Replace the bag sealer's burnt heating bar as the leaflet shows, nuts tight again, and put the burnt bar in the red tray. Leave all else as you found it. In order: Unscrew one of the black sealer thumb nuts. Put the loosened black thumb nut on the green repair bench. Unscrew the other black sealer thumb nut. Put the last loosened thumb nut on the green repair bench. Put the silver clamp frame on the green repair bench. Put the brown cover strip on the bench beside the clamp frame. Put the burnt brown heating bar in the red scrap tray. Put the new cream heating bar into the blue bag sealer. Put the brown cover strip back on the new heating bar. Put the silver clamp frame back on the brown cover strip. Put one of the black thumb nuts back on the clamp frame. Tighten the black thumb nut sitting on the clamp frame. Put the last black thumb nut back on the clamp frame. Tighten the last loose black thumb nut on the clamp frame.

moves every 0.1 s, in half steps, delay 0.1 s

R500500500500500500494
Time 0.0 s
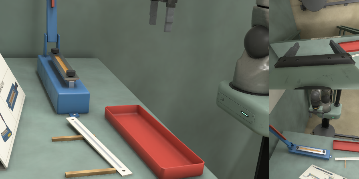C518 R524557572500600500532500405110e607469593

R486504488500518500500
R465508469500546500490
R442514449500570500500
R429516435500590500489
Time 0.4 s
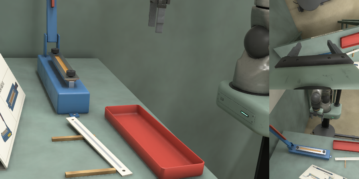C518 R518558568500600500508500400094e602469590

R421518428500598500500
R419520427500602500490
R421520428499602502500
R419518427499602502490
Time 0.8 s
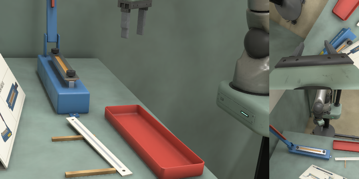C518 R501562552501600500438501422073e584473579

R419518427499602502500
R419520427499602502490
R421518428499602502500
R419518427499602502491
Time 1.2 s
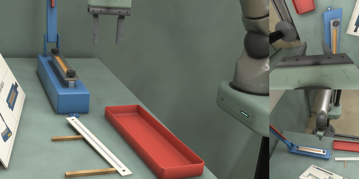C518 R483566536501600500401501488053e568483564

R422518431500598500500
R428518436500590500500
R445524451501570503500
R467532470501544503500
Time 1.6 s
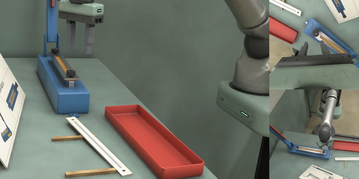C518 R468570523501600500414501551044e553500551

R483524486499522502500
R491512495499508502497
R498500499499502502497
R502498501
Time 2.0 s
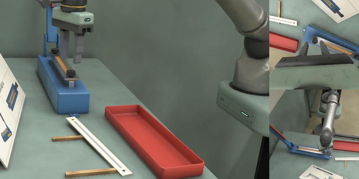C518 R463575518500600500427500568041e549507547

hold
hold
hold
R499520506
R500540512
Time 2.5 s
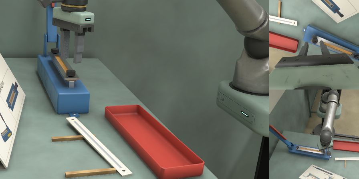C518 R463575519500600500427500568041e549507547

R501540507
R501526503
R500522500
R500520500
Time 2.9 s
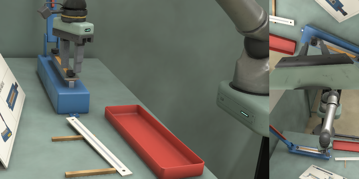C518 R464582520500600500427500568041e549508547

R500514500
R500504500
hold
hold
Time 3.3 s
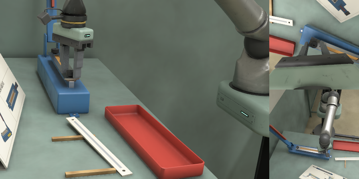C518 R464585520500600500427500568041e548508546

R500500500500500500460
hold
hold
hold
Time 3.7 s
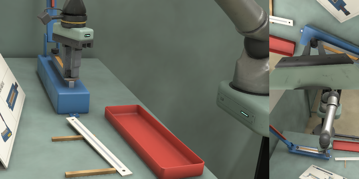C518 R464585520500600500427500568024e548508546

R500498500500490500500
R500494500500476500500
R500492500500450500500
R500492500500418500500
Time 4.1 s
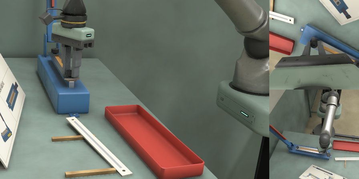C518 R464585520500600500418500557024e548508547

R500492500500398500500
R500492500500392500500
R498492499500392500500
R498492499500392500500
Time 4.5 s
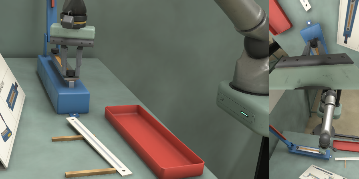C518 R464585520500600500401500484024e547507551

R498492499500392500500
R498494499500392500500
R498494499500392500500
R498494499500392500500
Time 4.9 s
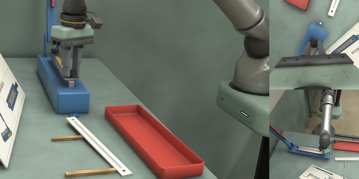C518 R464585520500600500445500416024e545506555

R498494499500392500500
R498494499500390500500
R498494499500392500500
R498494499500392500500
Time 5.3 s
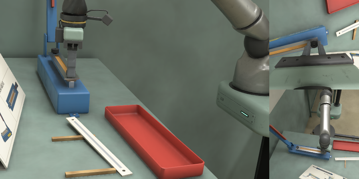C518 R464585520500600500525500403024e543506560

R498494499500392500500
R498494499500392500500
R498494499500392500500
R498494499500390500500
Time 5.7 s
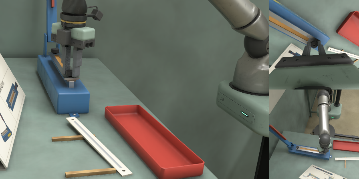C518 R464585520500600500583500444024e540506564

R498494499500392500500
R498494499498392499500
R498494499498392499500
R498494499500392500500
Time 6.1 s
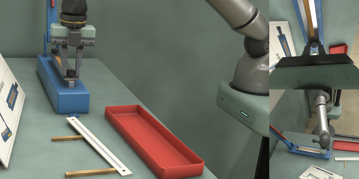C518 R464585520500600500597500524024e538507568

R498494499500392500500
R498494499500392500500
R498494499498392499500
R498494499498392499500
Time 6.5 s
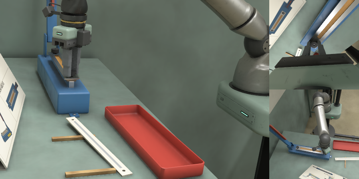C518 R464585520500600500548500588024e535509572

R498494499500416500500
R498494499499460502500
hold
hold
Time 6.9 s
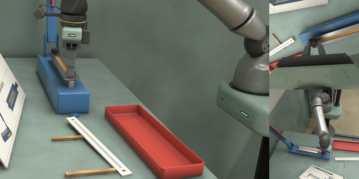C518 R464585520500600500490500599024e534511575

R500494500500502500510
hold
hold
hold
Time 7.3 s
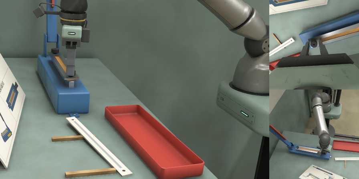C518 R463584520500600500490500600034e534510575

R500504500500508500500
R500502500500546500500
R500500500500586500500
R501500498500604500500
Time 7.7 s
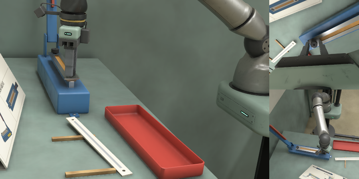C518 R463584520500600500506500600034e534510574

R501500498500610500500
R500500500500610500500
R500500500500608500500
R500500500500608500500
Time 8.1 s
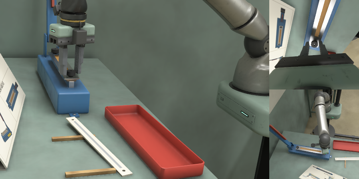C518 R463584520500600500583500555034e537508570

R500500500500608500500
R500500500500608500500
R500500500500608500500
R500500500501608498500
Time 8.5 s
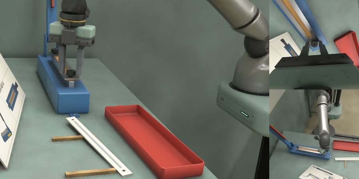C518 R463584520500600500597500476034e539507566

R500498500501608498500
R500500500500608500500
R502500501500608500500
R500500500500608500500
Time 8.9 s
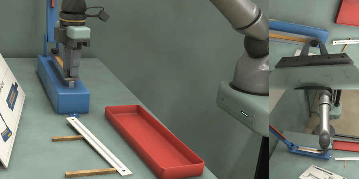C518 R463584520500600500547500412034e541506562

R500500500500608500500
R500498500500608500500
R500500500500608500500
R500500500500608500500
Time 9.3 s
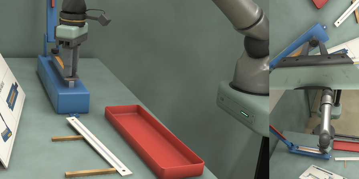C518 R463584520500600500467500406034e544506557

R500500500500610500500
R500500500500608500500
R500500500501608498500
R500500500501608498500
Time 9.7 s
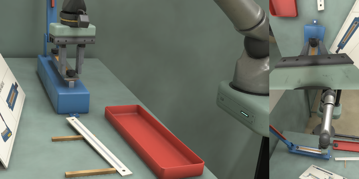C518 R463584520500600500412500452034e546506553

R500502500500608500500
R501500498500608500500
R500500500500604500500
R500504500502578501500
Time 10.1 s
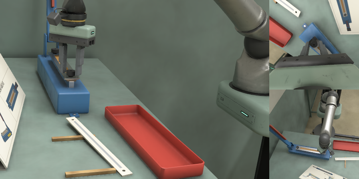C518 R464584520501600500406501533034e548508548

R502506501502546501466
R500504500500522500500
hold
hold
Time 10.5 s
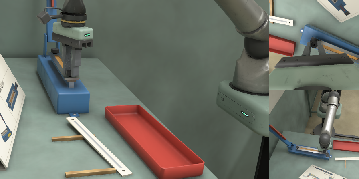C518 R464585520500600500427500569023e549509546

R500502500500496500500
R500498500500484500500
R500496500500466500500
R500494500500434500500
